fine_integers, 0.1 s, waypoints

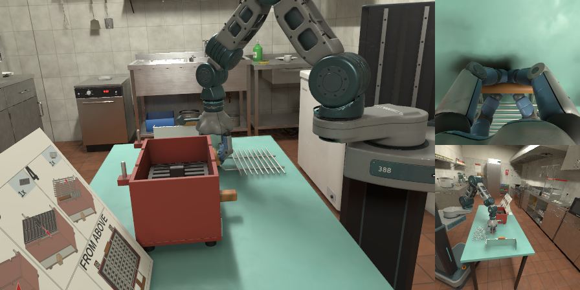R 103 -475 18, 0 0 -100, -97 25 0, 0, tips 0 -10 153, 9 0 154, 0 9 154, -9 0 154. Base. Camera 1006 -55 400, -86 -39 -31, -40 91 -4
10268,-47455,1797,-19195,24839,0,0,0,-957,15346,895,0,15407,0,925,15396,-894,0,15370,0,0,0

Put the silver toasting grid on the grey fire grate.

10011,-47046,3361,-19365,24741,14,0,0,1007,14018,-2205,0,12908,0,-2233,12892,2233,0,12878,49,1,-4
